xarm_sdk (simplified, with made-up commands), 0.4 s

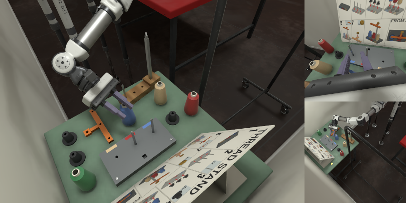R 826 -345 920, 82 22 -53, 26 -97 0, 32. Base. Camera 1135 -504 1379, -46 41 -79, 72 69 -7
arm.set_servo_cartesian([825.6, -344.8, 919.7, 179.5, -58.0, 15.5])
arm.set_gripper_position(248)
base.move(0.0, 0.0, 0.0)

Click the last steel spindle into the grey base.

arm.set_servo_cartesian([744.4, -295.9, 926.9, 179.9, -57.9, 1.9])
base.move(-0.1, 0.0, 0.0)
